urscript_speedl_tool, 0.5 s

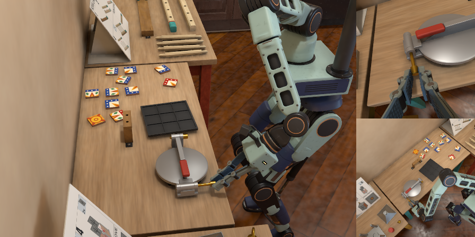R 122 873 839, -72 69 -10, -13 0 99, 15. Base. Camera 914, 0 61 79, 100 0 0

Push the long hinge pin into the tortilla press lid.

speedl(in_tool([0.016, -0.001, 0.017, 0.00, 0.00, 0.00]), a=5)
rq_move(255)
set_base([0.000, 0.000, 0.000])
